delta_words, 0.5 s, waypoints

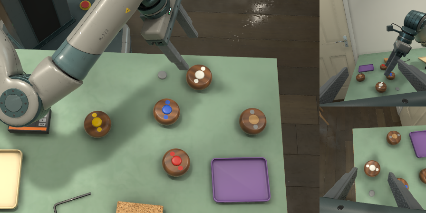R 87 979 525, 45 88 -13, -27 0 -96, 80. L 168 850 728, -5 15 -99, -100 -4 5, 128. Camera 1130, 2 93 36, 100 -2 0

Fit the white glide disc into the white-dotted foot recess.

R left 8 up 10 away 2 tipaway 0 L right 0
